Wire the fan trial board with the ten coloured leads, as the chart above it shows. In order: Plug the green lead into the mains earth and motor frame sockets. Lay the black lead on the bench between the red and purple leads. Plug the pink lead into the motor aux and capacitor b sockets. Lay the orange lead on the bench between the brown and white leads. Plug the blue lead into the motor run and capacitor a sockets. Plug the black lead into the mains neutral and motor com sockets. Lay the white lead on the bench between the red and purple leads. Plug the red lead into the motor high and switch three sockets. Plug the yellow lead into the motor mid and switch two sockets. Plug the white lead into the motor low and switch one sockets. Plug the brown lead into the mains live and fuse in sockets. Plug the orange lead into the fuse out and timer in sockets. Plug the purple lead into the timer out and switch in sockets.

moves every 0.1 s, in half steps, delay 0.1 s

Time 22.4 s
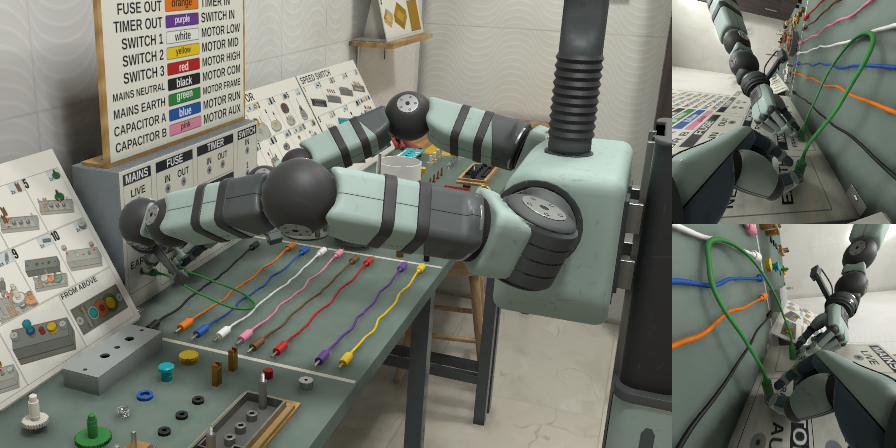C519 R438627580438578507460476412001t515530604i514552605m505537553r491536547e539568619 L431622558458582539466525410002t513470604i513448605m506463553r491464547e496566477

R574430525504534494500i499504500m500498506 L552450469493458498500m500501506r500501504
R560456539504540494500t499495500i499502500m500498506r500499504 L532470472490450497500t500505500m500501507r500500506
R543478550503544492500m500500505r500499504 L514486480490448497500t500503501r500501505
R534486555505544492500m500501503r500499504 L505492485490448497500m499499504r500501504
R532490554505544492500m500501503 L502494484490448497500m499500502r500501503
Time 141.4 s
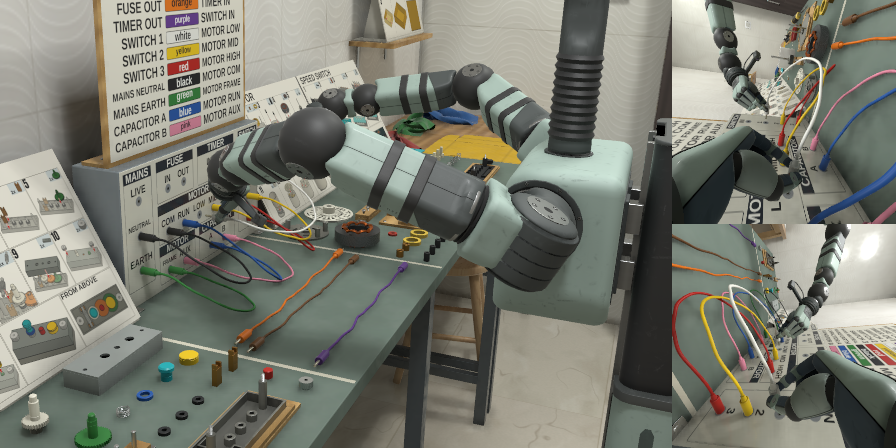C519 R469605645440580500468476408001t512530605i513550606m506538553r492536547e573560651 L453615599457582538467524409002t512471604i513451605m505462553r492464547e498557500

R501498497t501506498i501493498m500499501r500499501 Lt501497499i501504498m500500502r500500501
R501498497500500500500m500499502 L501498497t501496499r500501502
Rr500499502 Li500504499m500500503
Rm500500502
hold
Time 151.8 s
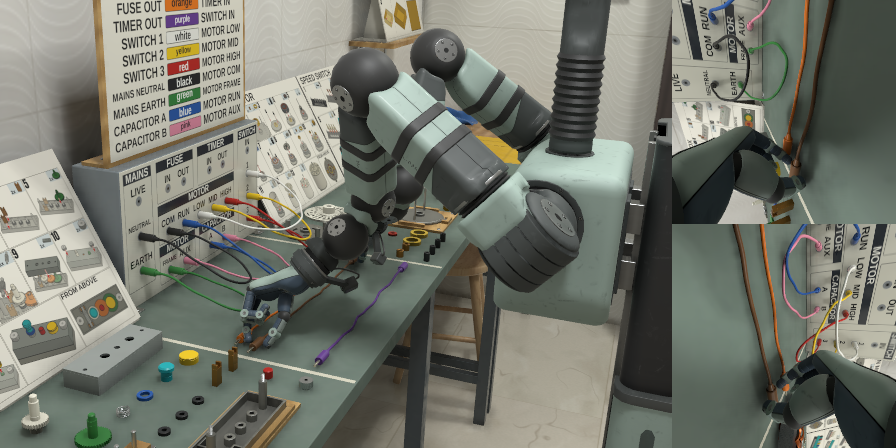C519 R512637614520580557407498536011t513523604i513556606m505536562r492534555e546539591 L477639525477580445593501462010t513477605i513444606m505463562r492466555e514540518

L502504499t500501500
hold
hold
Rt501502501i501495500 L501502497t501496500i500505500
Rt501504501i501494500 Lt501494500i500506500
Ri501493500 L499500498i501507500
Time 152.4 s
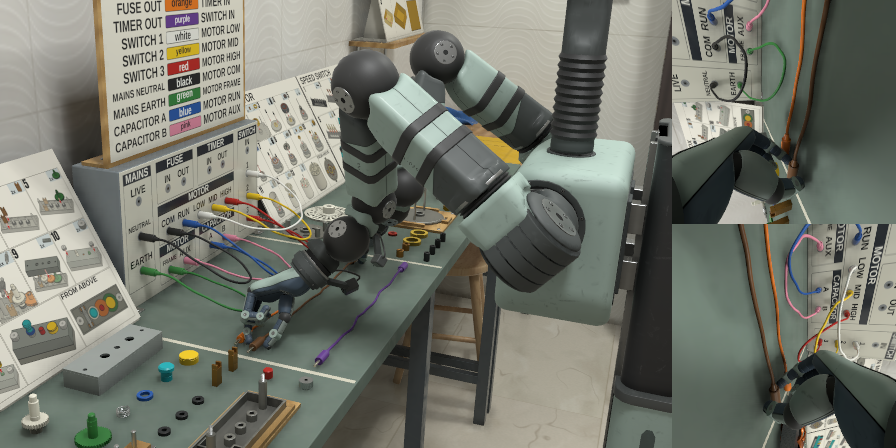C519 R512638613520580557407498536010t512523604i512556606m505536562r492534555e545540591 L477639525477580445593501462010t512477605i513445606m505463562r492466555e514541518

Rt501507499i501492499 Lt501494500i501508500
Rt501508499i501492499 L500502500t501495500i501508499
Ri501492499 L502502499t501497499i501505498
Rt501502499i501495498 Lt501493497i501508496m500500499r500500499
Rt501506498i502491497m500500499r500500499 Lt502488495i502512495m500500497r500500497
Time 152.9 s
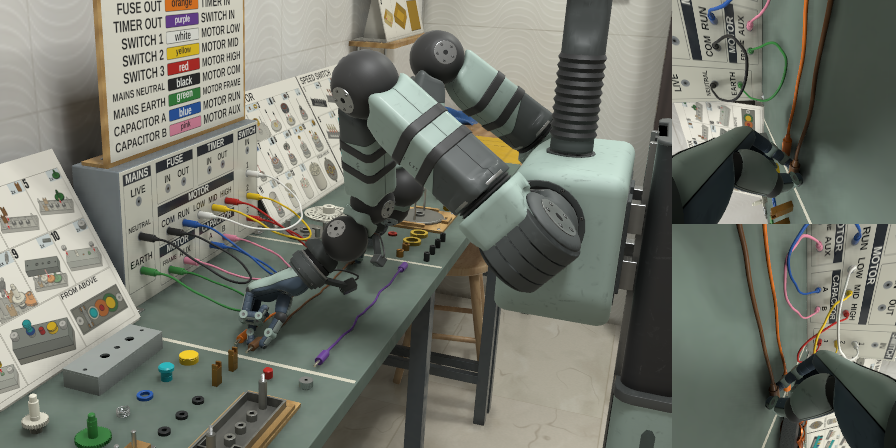C519 R512638614519580557407497536002t512529605i513550606m505536562r492534555e545540591 L477639525476580445593502462003t512472605i513451607m505463562r492466555e514541518

Rt501510496i502487495m500500497r500500497 Lt502487495i502513495
Rt501512496i502487495 Lm500500497
Ri502487495m500500497 Lt501489497m500500497r500500498
Rm500500497r500500498 Lr500500498
R504498499r500500498 L504498499
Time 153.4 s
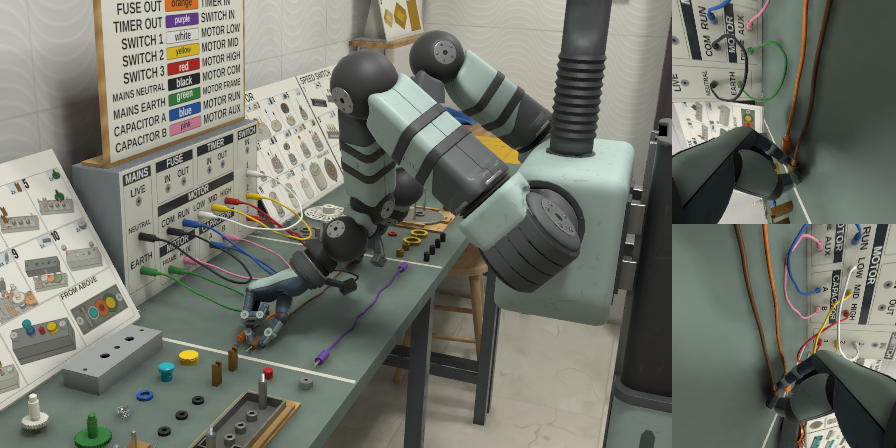C519 R512638614519580557407497536001t512529604i513549606m506537560r492534552e545540591 L477639525476580445593502462001t512470604i513451606m506463558r492466552e514541518

R500480500497498499500m500500497r500500498 L501478502m500500497r500500498
R496454500498496501500t501509497i502489496r500500498 L497452503500502500500t502491497i502511496r500500498
R490422497499490503500t501506499i501492498m500500497r500500498 L493420505502510499500t501494498i501508498
R485398495499484503500t501505499i501494498r500501498 L493396505502518499500t501495498i501506498r500499499
R481388490497476503500m500501499r500501499e583436543 L492386507504524500500e539438395
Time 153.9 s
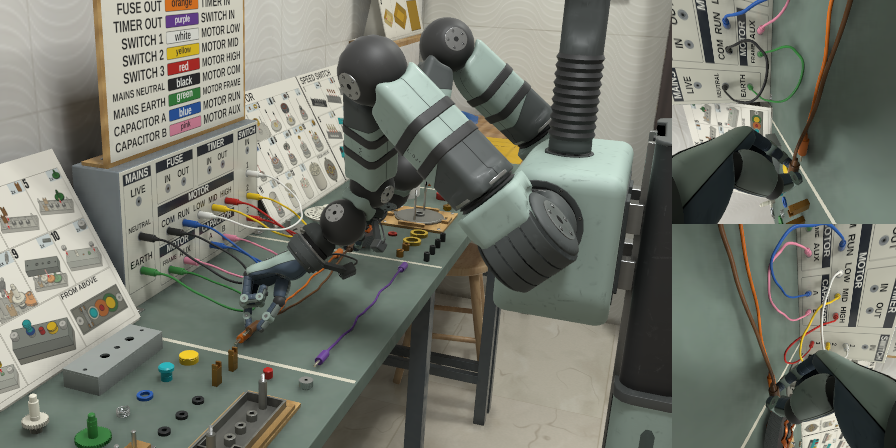C519 R510629614517581557405497532001t512529604i513549606m506537556r492534549e552533594 L475630525475581446591501460002t512471604i513451606m506463555r492466549e517533511

R478390487498470505500m500500501r500501500e588446550 L491386510507530502500m500500501r500499500
R472394483496464506500r500500501e587458552 L487390511507536502500r500499501
R467396476496458506500e582470556 L484394513507542502500
R459410467496454506500 L481408518507546502500t501493498i501507498e514510381
R452426459496452506500t501507498 L478424521507548502500t501491498i501508498e490534392
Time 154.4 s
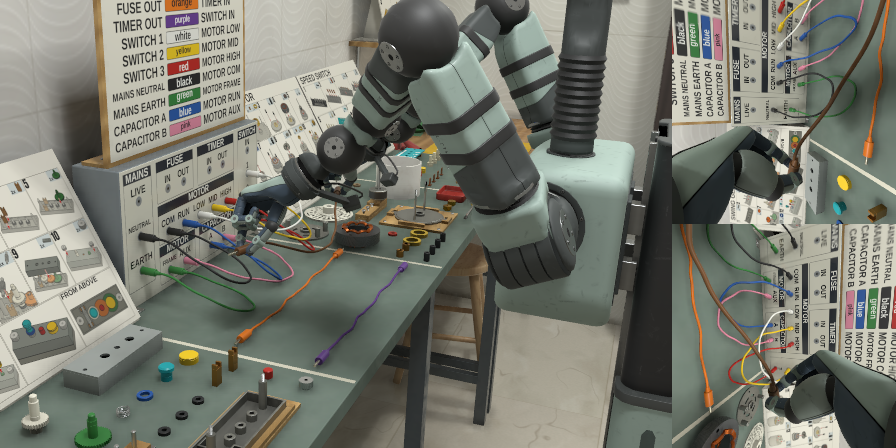C519 R503600609497582557400494503002t512528605i513549605m506537556r492535549e575519606 L472600529461583461575505434002t512472604i513451605m506463555r492465549e528522480

R443444453497452508500 L473444523507548502500t501490497i501509497m500500499r500500499e478546410
R437462447495452508500 L467460526508548503500t501489497i502511496m500499498r500500498
R432476441494452507500t501506498 L467476530508548503500i502512496
R429484439494452507500t501507498 L465486533508546503500t501488497i502512496r500499498
R426492441495452508500t501508498i501492498 L464492533509548501500t502488496m500500499
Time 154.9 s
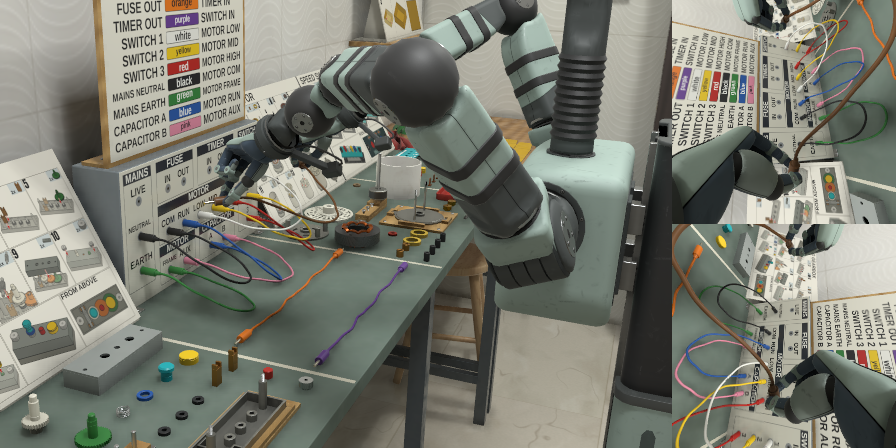C519 R486586595469584546409488460002t512528605i513549605m506537556r492535549e578521616 L463586537448584488540511409002t512471604i513451606m506462554r492465548e524532458

R423496446495454508500t501509497i501491497m500501499r500500499 L459496533509548501500
R419502452495452508500t502510497i502490497m500501498r499501499 L452504536510548503500
R415508458495452508500t502511496i502489496r500501498 L445510536508548503500
R410516466494452507500t502512496i502488496m500500498 L439518537508548503500
R409524475494454507500 L437526537508546503500
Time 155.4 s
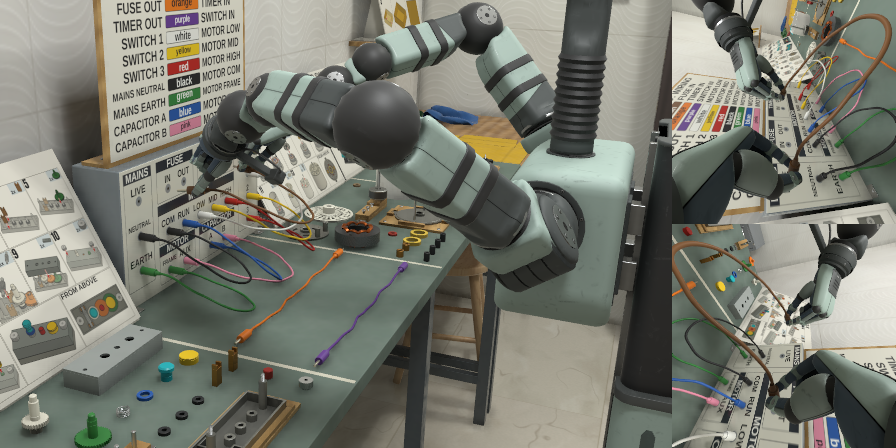C519 R463586580448582523436481426002t512529604i514549606m506538554r491536548e564531620 L451587547448584518497519402002t512471604i513451606m506462553r492464547e514542457

R422530487496460506500r500500499 L443532531508538503500
R442530495498470505500 L456532524507530502500
R467524498498480505500 L473526515504520500500
R485518499497490503500 L488518509503510501500
R497510503499496503500t501510497i502490496 L498508505t501490497i502511496
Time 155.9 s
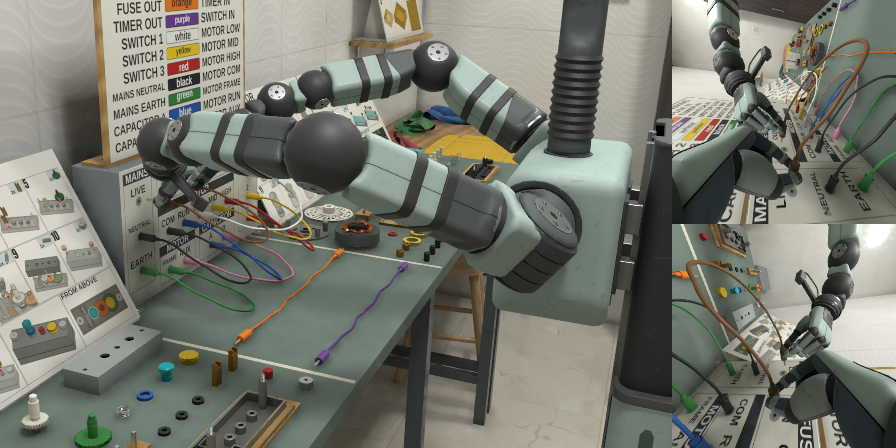C519 R444593576441580503464476410001t512529604i513548606m506538553r492536547e548547618 L437595555457581539465525409002t512471604i513451606m506462553r492464547e502553469

Rt501507498i501493498 Lt501494499i501507498
Rt501506498i501494498m500500501r500500501 Lt501495499i501506498m500501501r500501501
Rm500500502r500499502 Lm500501502r500501502
Rt501506499
Rm500500502r500499502 Lt501493498m500500502r500500502
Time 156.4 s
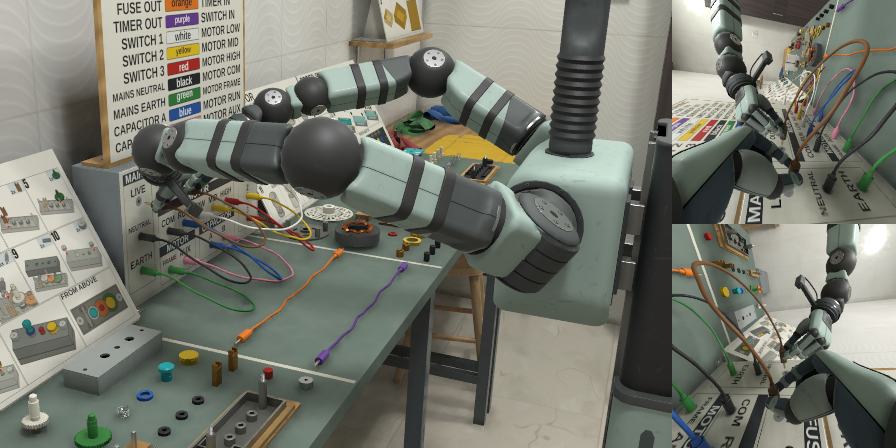C519 R443594576440580501466476409002t512528604i513549606m506537554r492536548e546549618 L436596556457581540464525410002t512472605i513451606m506463554r492464548e501554470

L505498502
R504496500 L504496505
L503496503
hold
hold
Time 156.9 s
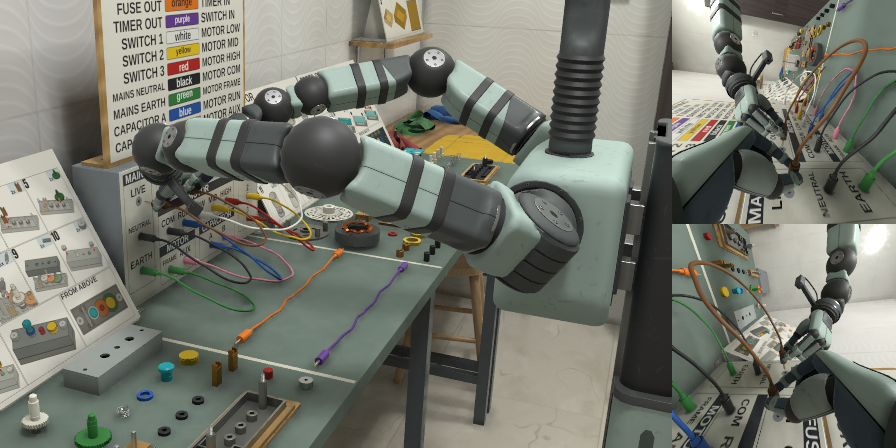C519 R443594576440580501466476409002t512528605i513549606m506537556r492535549e547549618 L436596556457581540464525410002t512472605i513451606m506463556r492464550e501554470

R499500503499504498500 L499498503500498504500
R494502502499508498500 L495498504500498506500
R494502502 L494498507501498504500
R494500502 L493500505
R495500504 L493498505
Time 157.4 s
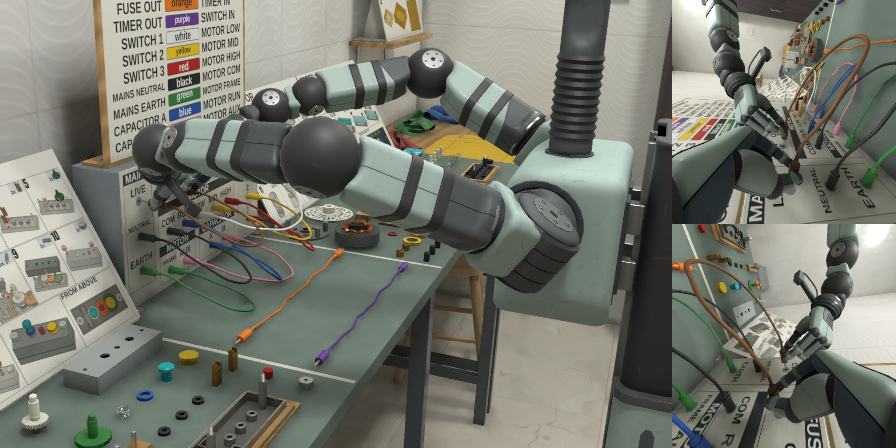C519 R441594576441580503462476411002t512528605i513549606m506537556r492535549e546550617 L434596557454579540465525410002t512472605i513451606m506463556r492464550e501554471

R495498504 L495498504
hold
hold
hold
hold
